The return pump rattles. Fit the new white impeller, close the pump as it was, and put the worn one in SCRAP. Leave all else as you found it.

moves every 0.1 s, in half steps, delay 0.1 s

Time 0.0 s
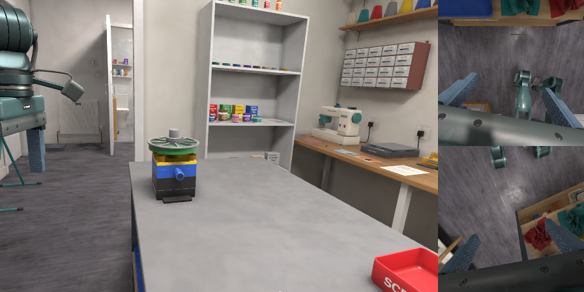C512 R451544241501600501486500599110e432502169 L429539346500600500514500401110e365501384

hold
R500496500 L500496500
R500484500e500484500 L500484500e500484500
R500468500e500466500 L500468500e500466500
R500454500e500456500 L500454500e500456500
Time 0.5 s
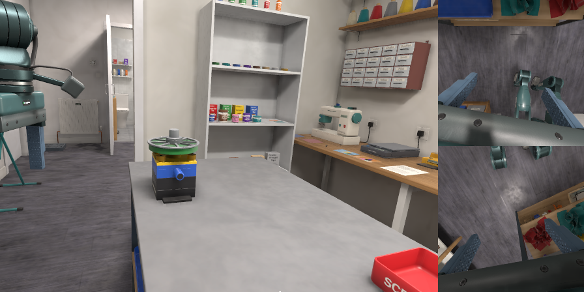C512 R451541241501600501486499599110e431500169 L429537346500600500514500401110e365500384

R500448500e499454502 L500448500e501454498
R500450500e499454502 L500450500e501456498
R500456500e500458500 L500456500e500458500
R500460500e500460500 L500460500e500458500
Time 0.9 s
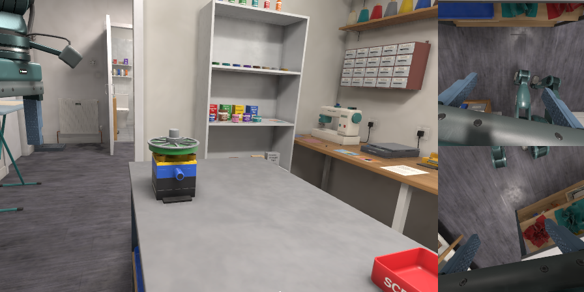C512 R451530241501600501486499599110e431490169 L429526346500600500514500401110e365490383

R500462500e500460500 L500462500e500460500
R500460500e500460500 L500460500e500460500
R500460500e500460500 L500460500e500460500
R500464500e501462498 L500464500e500462500
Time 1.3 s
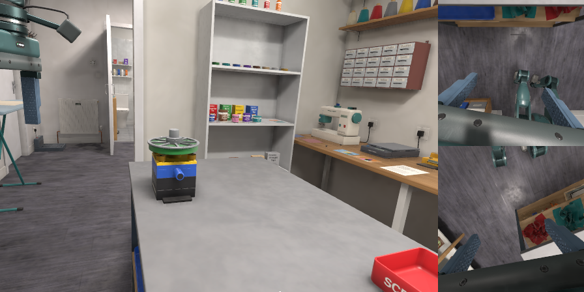C512 R451521241501600501486499599110e431480169 L429516346500600500514500401110e365479383

R500476500e501466498 L500476500e499466502
R500490500
hold
L500500500
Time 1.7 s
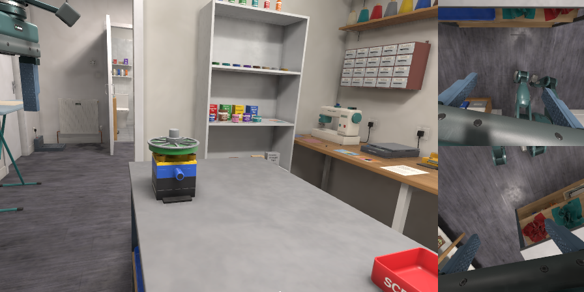C512 R451518241501600501486500599110e431475169 L429513346500600500514500401110e365475384

hold
hold
hold
B501502501
B503504502
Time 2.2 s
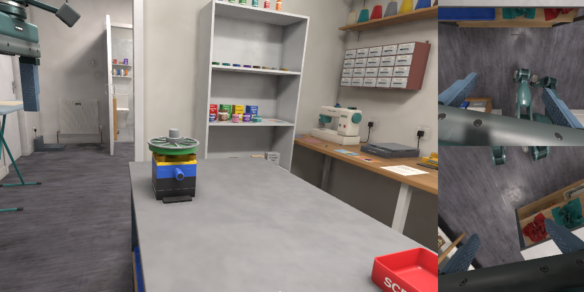C512 R451518241501600501486499599110e432475169 L429513346500600500514500401110e365474384

B504508504
B506511505
B508514506
B509516508
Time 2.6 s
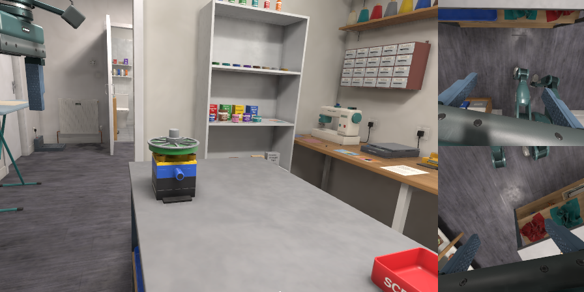C512 R452517246501600501485499599110e435475175 L429513351501600500515500401110e365474389

B510519509
B512522510
B514525511
B515527513
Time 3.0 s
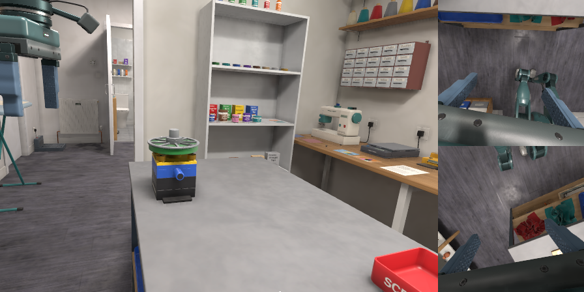C512 R456517258501600501482499598110e441475188 L430513363501600500518500402110e365474399

B516529514
B517531515
B518533515
B519535516
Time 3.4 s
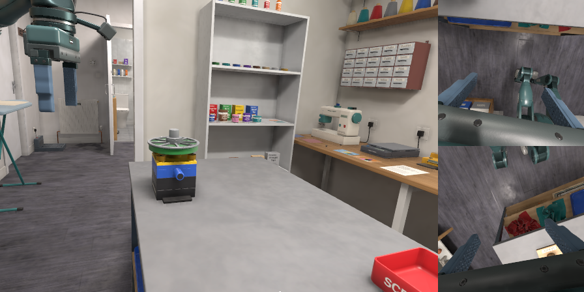C512 R461517277501600501478499598110e449475206 L430513380500600500522500402110e364474414

B520536517
B520537518
B521538518
B521539518
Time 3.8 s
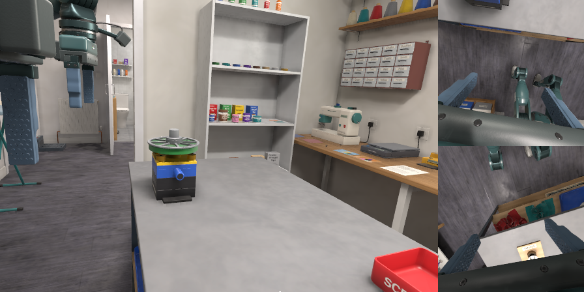C512 R466518300501600501473499596110e458475229 L430513401500600500527500404110e362474432

B522540519
B522540519
B522540519
B521540519
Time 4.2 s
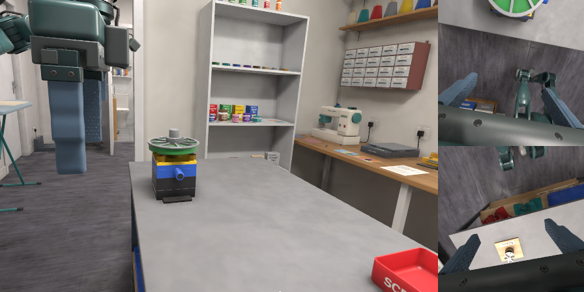C512 R470517322501600501468500595110e464475247 L429513421500600500532500405110e360474446

B521540519
B521540518
B521539518
B521537518
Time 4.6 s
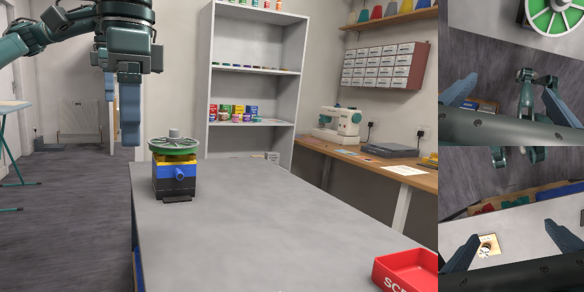C512 R473517350501600501462500593110e472475278 L425513447500600500538500407110e354474469

B520535517
B519534516
B518533515
B517531515
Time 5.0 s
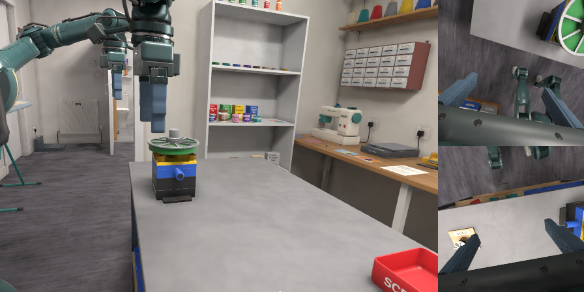C512 R474518372500600501458500591110e477475300 L422513467500600500542500409110e350474485

B516529514
B514527512
B513524511
B512521510
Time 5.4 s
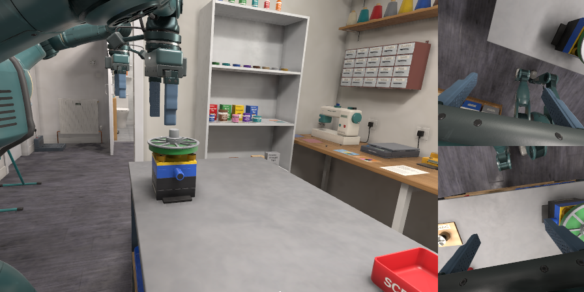C512 R474518389500600501454500589110e479475314 L419513481500600500546500411110e346474495

B511519509
B509517508
B507513507
B506510505
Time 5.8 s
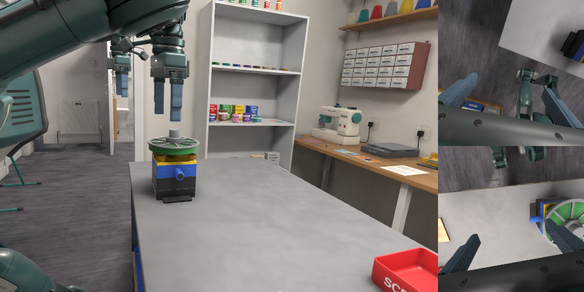C512 R474518402500600501452500588110e481475329 L415513493500600500548500412110e343474506

B504507503
B502504502
hold
hold
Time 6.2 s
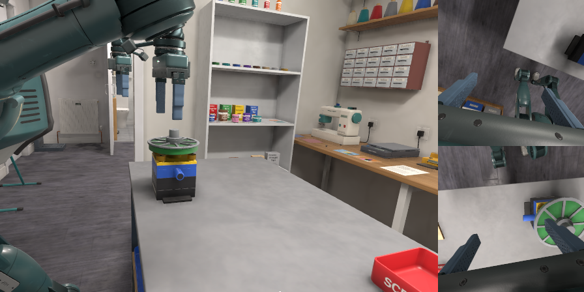C512 R473517406500600501451500587110e482475332 L414513496500600500549500413110e342474508

hold
hold
hold
hold
L504500501501498498500
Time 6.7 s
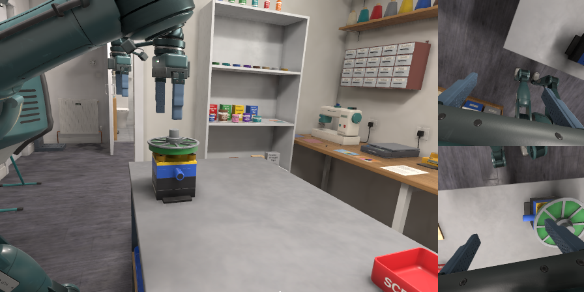C512 R473517406500600501451499587110e482475332 L414513496500600500549500413110e342474508

L511502505501496496500
L520502509501492491500
L532502513503488485500
L542502517504484481500
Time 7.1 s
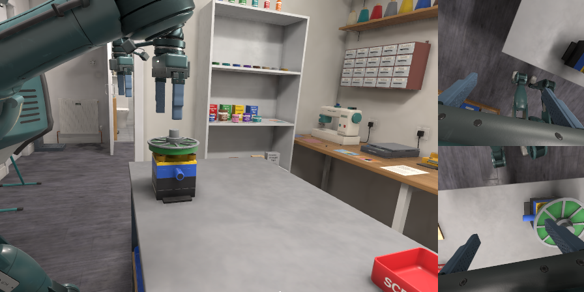C512 R474517406500600501451500587110e482475332 L419513498507600502554498416110e342475508

L551502521502480477500
L561500528502476472500
L567498533504474466500
L574494537505472462500
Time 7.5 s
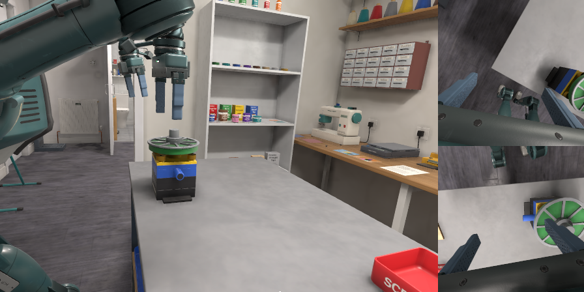C512 R474517406500600501451500587110e482475332 L429513503523597506564489424110e344475508

L579486544503472458500e506502502
L584480547502472455500e509500501
L588472549500472451500e508504503
L588464549498474447500
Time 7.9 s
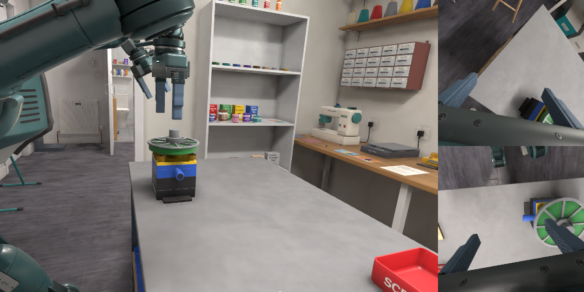C512 R474517406500600501451499587110e482475332 L447510512549586515573469438110e345476509

L586456551499476443500
L584448547497480442500
L579442541494486439500e509508504
L572438533492492438500e509508504
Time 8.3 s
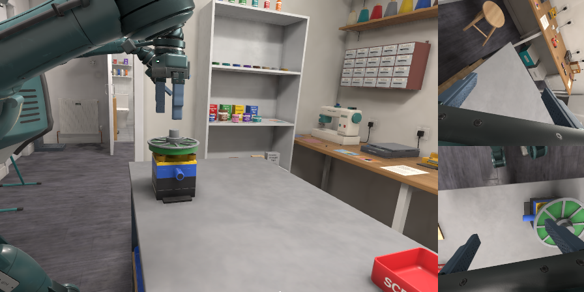C512 R474517406500600501451500587110e482475332 L467499523580556524559435452110e349479510

L563434525492498438500e511512505
L556432515493504441500e513514506
L548436502490512444500e514512505
L537440489490520449500e514514505
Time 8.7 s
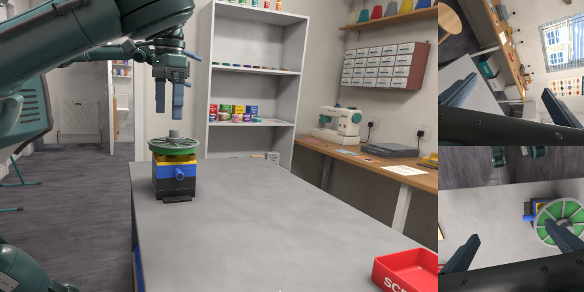C512 R474517406500600501451500587110e482475332 L479485527596518519525414456110e352481511

L526450477489528453500e513516506
L514458466488534458500e511514505
L505470455490540466500e511516505
L495482448490544473500e511518505
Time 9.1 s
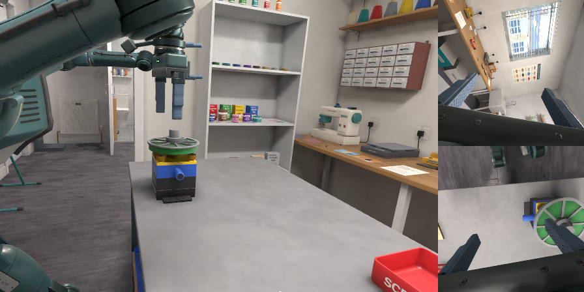C512 R474517406500600501451499587110e482475332 L483476520599489495487408462110e354484512

L488496440491548481500e511518505
L481508437491550489500e512514504
L472522436491552496500e512512504
L465532439492554501500e512514504
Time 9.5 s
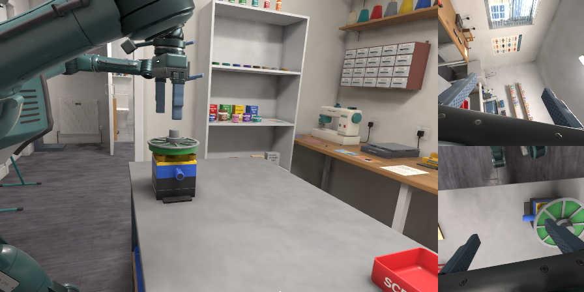C512 R474518406500600501451499587110e482475332 L480477508591479465469408475110e356486513

L458540441495552507500e512514504
L454546448496550512500e510512502
L450548453496548517500e510512502
L448550459498546520500e510512502
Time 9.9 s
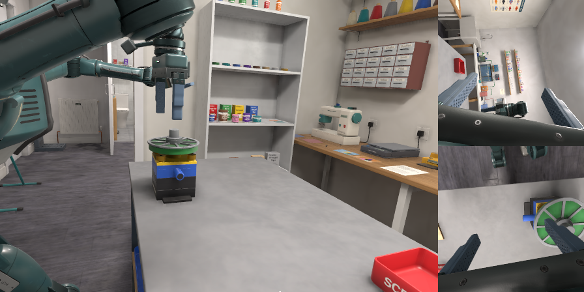C512 R474518406500600501451499587110e482475332 L471486497573482435469405491110e358489514

L450548467499542522500e509510501
L451548473499536522500e510510502
L453544479499532522500e506510502
L455540483501528520500e506508502
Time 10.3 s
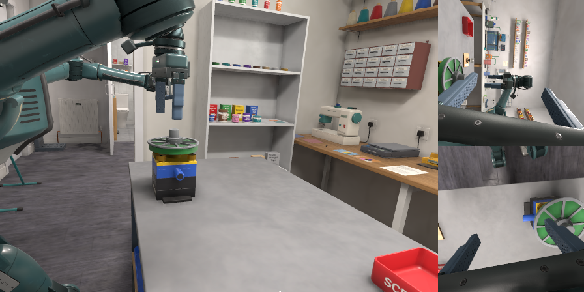C512 R474517406500600501451499587110e482475332 L459497489551493414485401500110e360492514

L460534487502526518500e507504500
L467528491501520516500e504506501
L475522494501516513500e504506501
L481514496501512508500
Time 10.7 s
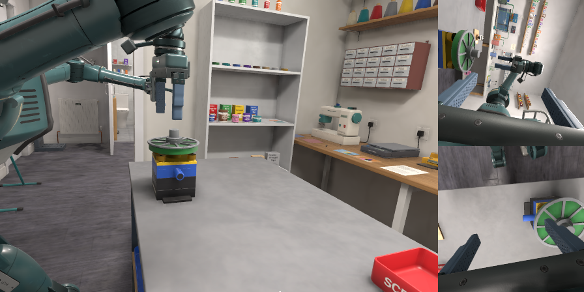C512 R474518406500600501451499587110e482475332 L452504487538499408497400500110e360494514

L490508498501506506500
L496504499500502503500
hold
hold
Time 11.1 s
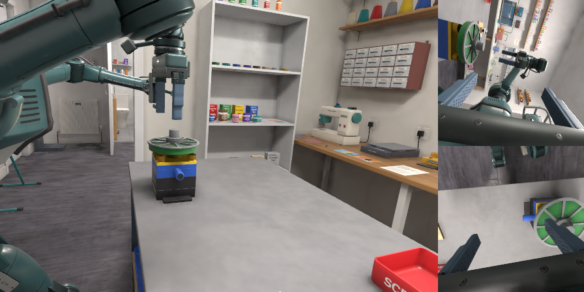C512 R474517406500600501451499587110e482475332 L450505487535500406500400500110e361494514

R498500523500534500460 L507520490500500500466
R497502549500570500460 L512544479
R494502567500590500460 L517566468
R495502570500596500460e484472565 L520580461
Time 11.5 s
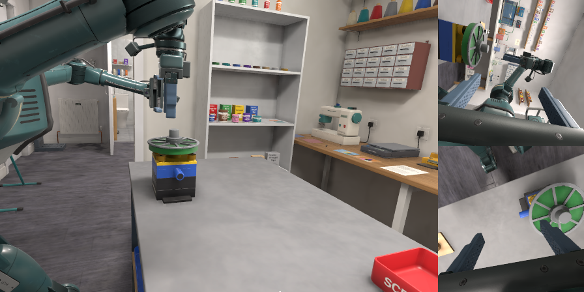C512 R473518413500600501482499598090e481474337 L452511484535500406500400500095e362495515

R494502571500600500464e478470565 L523584457
R494502571501602498500e476474566 L522582459
R494504571501602498500e474480565 L520572465
R496508568500600500500e474486565 L516562470
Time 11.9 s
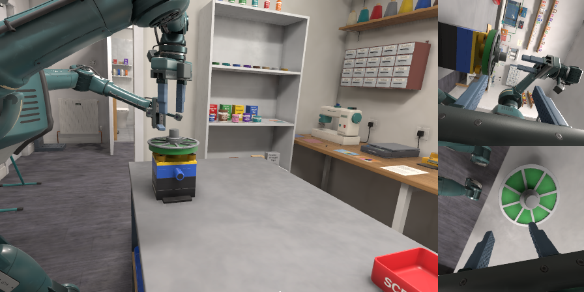C512 R472518428501600500553499585054e477468351 L457529475535500406500400500076e368501514

R496518558502592501500e478492555 L513548478
R496526544501578498500 L510536482500500500500
R498522523501546498500 L504520491
R500516507
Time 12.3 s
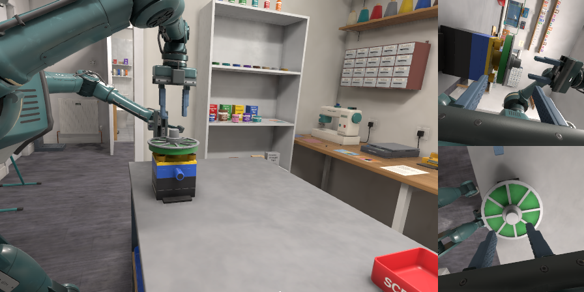C512 R471522440501600500593499538050e472466363 L460539470535500406500400500076e373506514

hold
hold
R500500500
hold
R500502500 L502500497
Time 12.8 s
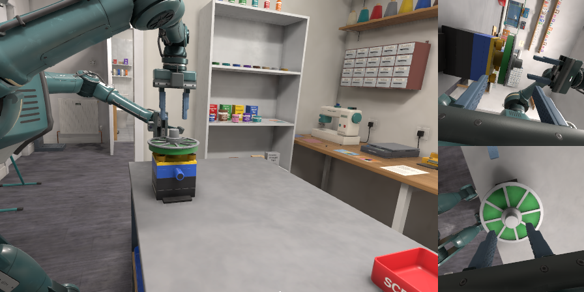C512 R471524440501600501594499535050e472467364 L459539470535500406500400500076e373506514

R500510503 L512498484
R502520504 L520496468500498500500
R503526507 L527494455
R501526506 L529492449
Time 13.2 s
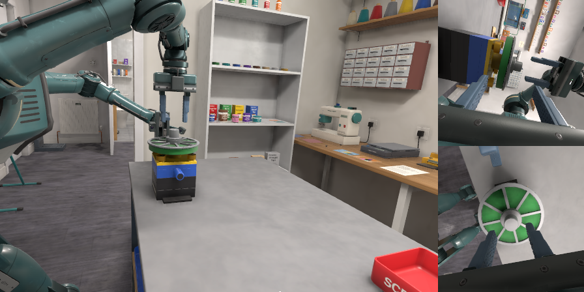C512 R471527441501600501594499535050e473468365 L463538464536500407500400500076e376506513

R500528503499498502500 L526496445
R500528500 L522500445500498500500
R500524500500500500500 L519500452
R500520500 L513500465
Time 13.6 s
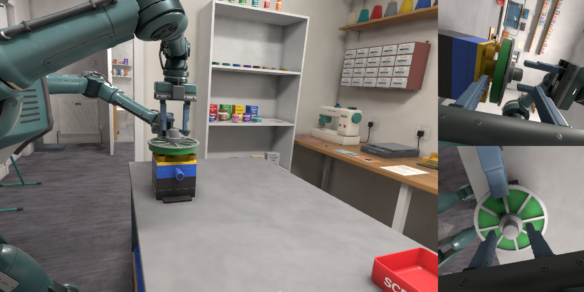C512 R471532441500600500593500536050e474470366 L468538454536500407500400500076e379506512

R501514498 L507512480
R500510500 L502520494
R500506500 L502516501
hold
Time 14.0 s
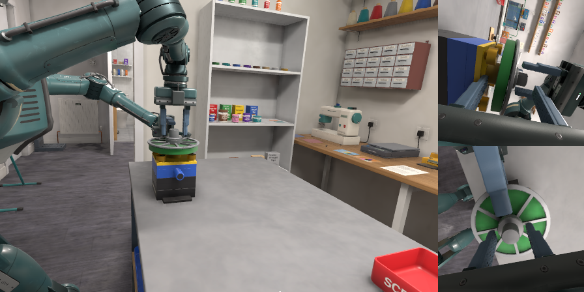C512 R471535441500600500593500536050e475472366 L469539450536499407500400501076e382508511

hold
R502500501500500500460
R502500501500500500460
R502500501500500500460
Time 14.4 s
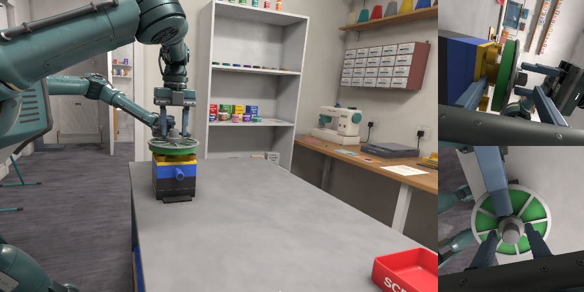C512 R471535441500600500593500536038e475472366 L469539450536499407500400501076e382508511

R502500501500500500462
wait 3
R502494501
R502486501
R502480501
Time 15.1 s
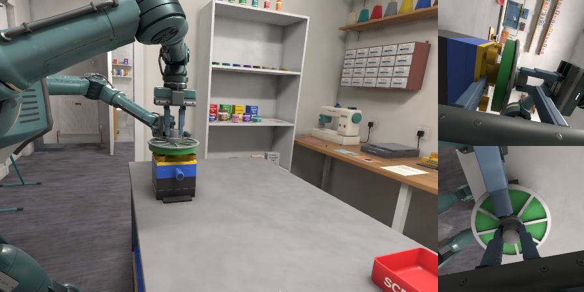C512 R471535441500600500593500536026e475472366 L469539450536499407500400501076e382508511

R502472501
R502466501
R501482498
R500496500
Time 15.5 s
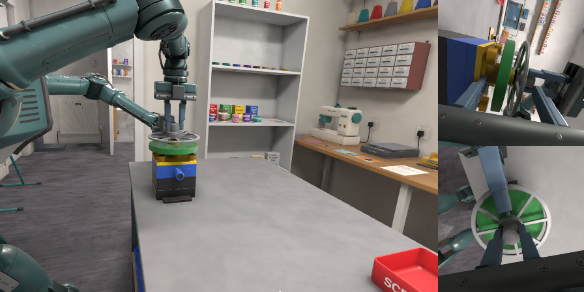C512 R471531441501600501593499536026e474470366 L469539450536499407500400500076e382508511

R500500500
hold
hold
hold
hold
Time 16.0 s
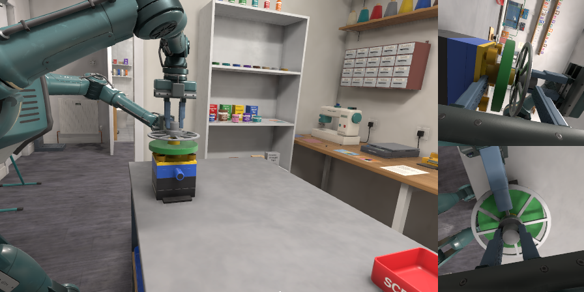C512 R471530441500600500593500536026e474470366 L469539450536499407500400501076e382508511

R503502500
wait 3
R518494488
R536490474
R557492457
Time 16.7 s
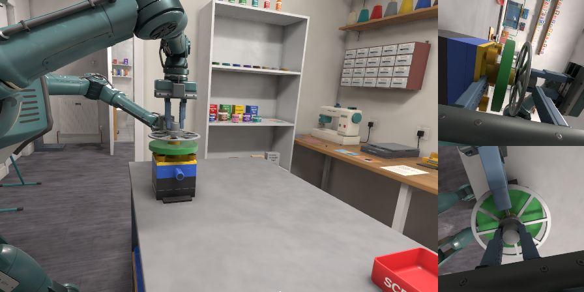C512 R474530439500600500593499536026e475470363 L469539450536499407500400501076e382508511

R572498446e519502449
R585504438e520508443
R590508434e520514443 L500508503502500501491
R592522432e520522443 L500502503
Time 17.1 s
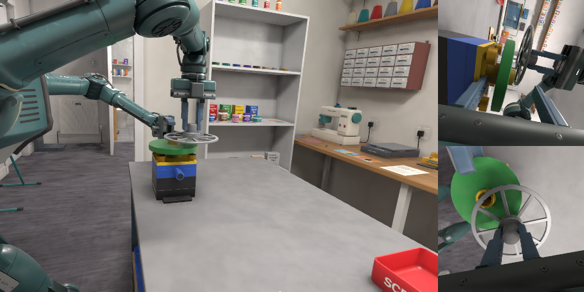C512 R487529429500600501593499536026e478471354 L469539450536499407500400501076e382508511

R590536434e520528451 L500496503500500500478
R587550436500500500500e519534455 L500496500
R583556438e518536461 L500508500500500500482
R581560440e516538467 L500514500
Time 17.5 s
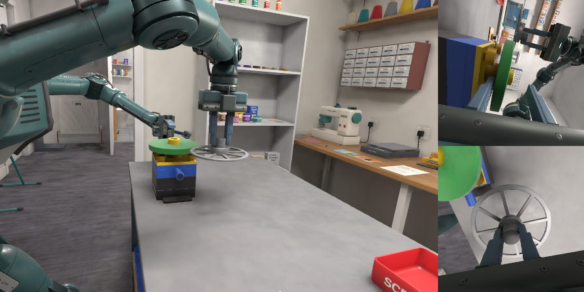C512 R509538413500600501593500536026e484479341 L469539450536499407500400501049e382508511

R580562439e514538473 L500516500500500500486
R579564440e512540479 L500514500
R578562442e512542486 L500512500
R575560445e510540492 L500508500
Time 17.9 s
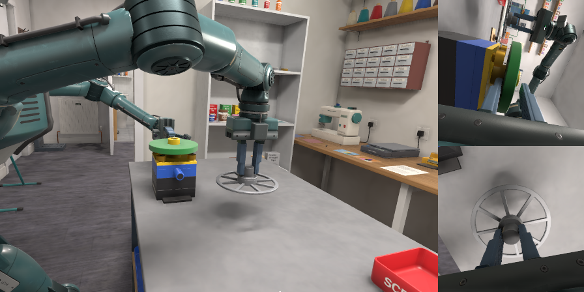C512 R526551400500600500593500536026e486488337 L469542451536499407500400501031e382510511

R571556447
R562552453
R551550462
R537546472
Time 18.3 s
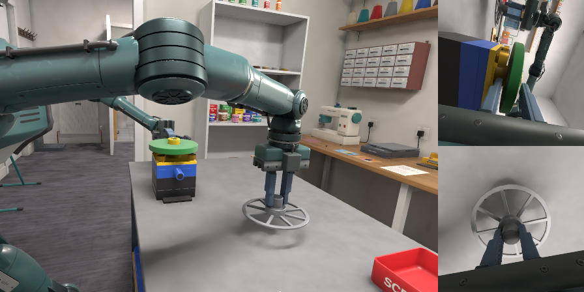C512 R541563389500600500593500536026e488496337 L469543450536500407500400500031e383510511

R525542481
R513538492
R504532498
R500518500
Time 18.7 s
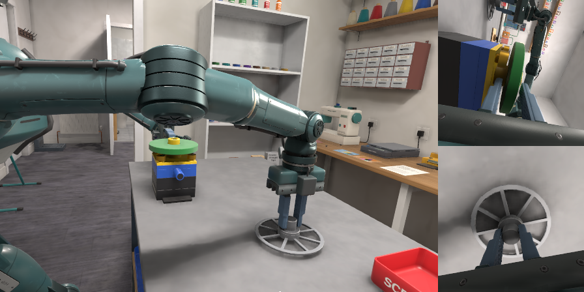C512 R545572386500600500593500536026e488501339 L469543450536500407500400500031e383510511

hold
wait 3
R500506500
R500504500500500500523 L500500500500500500483
hold
